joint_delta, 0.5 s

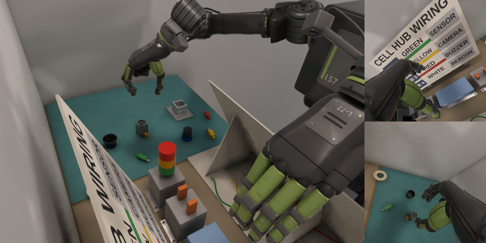R joints 66 55 -51 114 -133 104 -110, 501 -301 204, 0 0 -100, 88 -48 0, 48, tips 15 14 124, 24 78 125, 7 78 125, -10 40 66, -22 39 60. L joints 88 35 -55 104 61 -105 55, 518 149 323, 0 0 -100, -100 0 0, 96, tips 15 12 123, 21 -106 124, 4 -106 125, -13 -107 122, -28 -104 102. Torso joints 447. Base. Camera 729 247 588, -42 -65 -64, -86 50 6

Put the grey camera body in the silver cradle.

R508507381466454521711498t500502500i500500499m500500499r500500501l500499500 L499500500500500500500500 B500500500
